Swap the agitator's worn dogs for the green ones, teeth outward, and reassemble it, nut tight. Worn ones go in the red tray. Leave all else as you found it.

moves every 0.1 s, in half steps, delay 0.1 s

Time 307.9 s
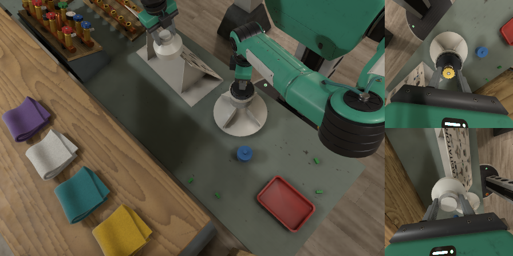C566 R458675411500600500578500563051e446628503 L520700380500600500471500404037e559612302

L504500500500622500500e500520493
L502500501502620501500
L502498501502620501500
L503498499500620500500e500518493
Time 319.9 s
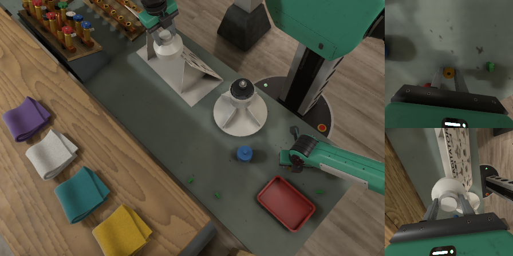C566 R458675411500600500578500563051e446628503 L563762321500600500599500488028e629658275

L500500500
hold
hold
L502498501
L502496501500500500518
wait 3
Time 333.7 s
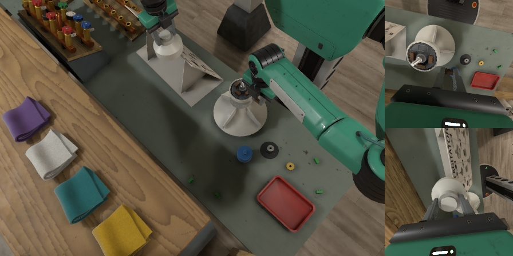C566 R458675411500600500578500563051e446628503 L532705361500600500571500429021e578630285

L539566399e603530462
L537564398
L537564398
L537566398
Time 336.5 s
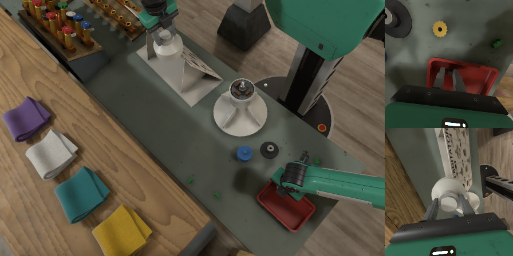C566 R458675410500600500578500563051e446628503 L553759299501600500571500429031e628654274

hold
L502494501
L500470500
L504448500500498500514
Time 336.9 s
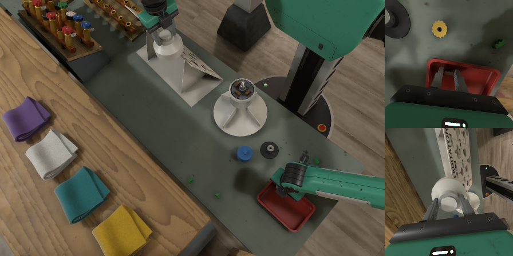C566 R458675411500600500578500563051e446628503 L553759299501600500571499429028e628654274

L519446500500486500500
L538458501500470500500
L570476498500448500500e576490511
L596492495500428500500e597494520
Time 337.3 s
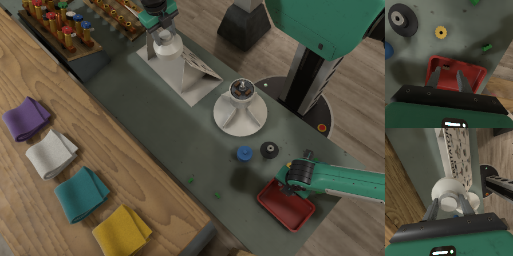C566 R458675411500600500578500563051e446628503 L557749299500600500578500437042e636650274

L605500496500422500500e606498528
L601502499500426500500e604500534
L578508498500442500500e572498528
L552518498500460500500e539502518
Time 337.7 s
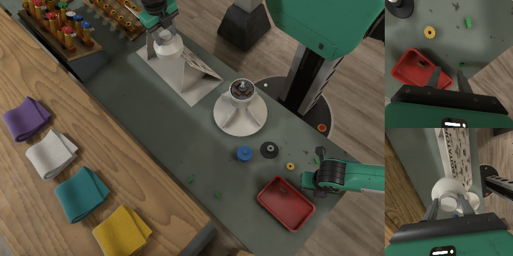C566 R458675411500600500578500563051e446628503 L578749297500600500599500486042e658649280

L524530499500478500500e508510505
L509536501
L503524502
hold
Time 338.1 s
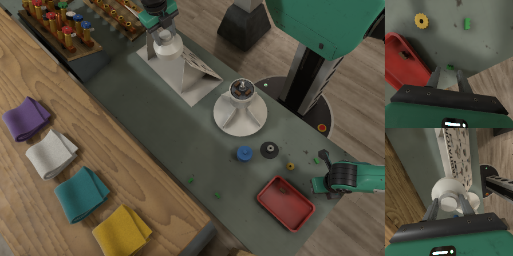C566 R458675410500600500578500563051e446628503 L585755297500600500600500506042e663651282

hold
hold
L504508500500504500500
L507518500500508500500
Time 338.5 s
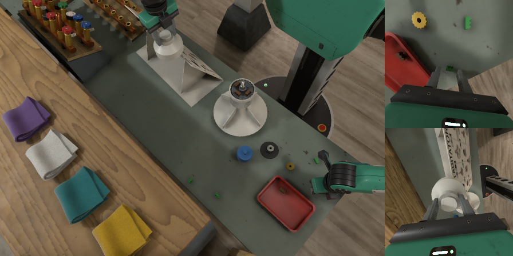C566 R458675411500600500578500563051e446628503 L585756297500600500600500506042e663651282

L507522500
L503520502
L501512503
hold
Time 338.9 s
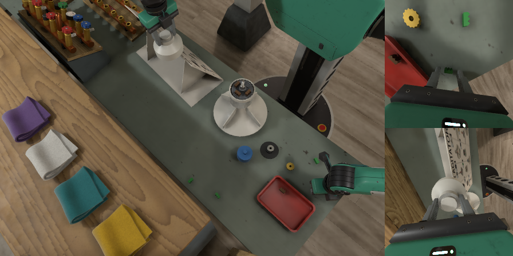C566 R458675410500600500578500563051e446628503 L586760297500600501600500502042e662652282

L502498501
L502498501500500500460
L502498501500500500460
L502498501500500500464
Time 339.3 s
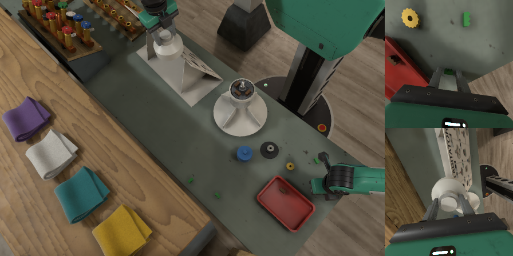C566 R458675411500600500578500563051e446628503 L586761297500600501600500502025e662653282

hold
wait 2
L484478525498506499500
L465456551500514500500
L449440572500520500500e451492480
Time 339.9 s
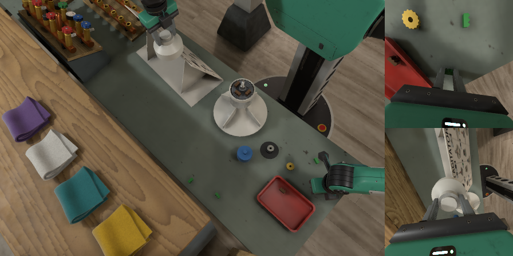C566 R458675410500600501578500563051e446628503 L585759299500600500600500501021e661653281

L443436580500522500500e434492476
L442432582500522500500e425490476
L444432583500522500500
L444432583500522500500
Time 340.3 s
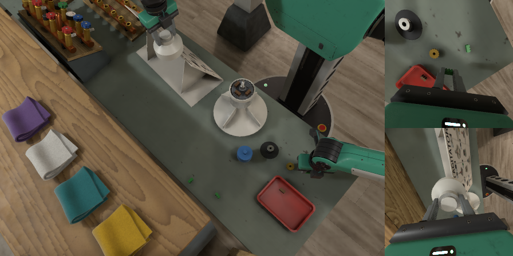C566 R458675411500600501578500563051e446628503 L573746315500600500599500485021e649651277

L444434583501522498500
L444432583501522498500e384480487
L441432583502522501500e380474494
L442432582502522501500e379474503
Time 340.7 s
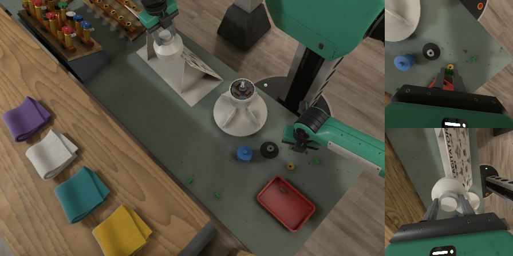C566 R458675410500600501578500563051e446628503 L561732333501600500595499469021e627648274

L444434583500524500500e375472509
Re499498497 L445434581500522500500e375468519
L442432582500522500500e376464529
Re499500497 L442432582502522501500e383462537
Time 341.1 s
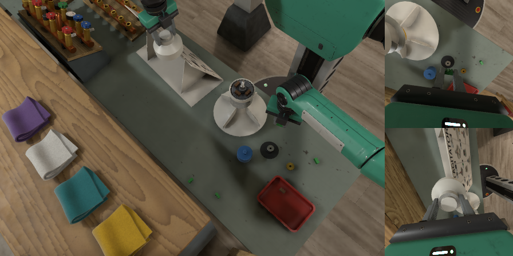C566 R458675411500600500578500563051e446628503 L548717350500600499589499454021e600642276

L444434583502522501500e390462545
L443440585502522501500e395468551
L441448583502522501500e400470559
L447470578500520500500
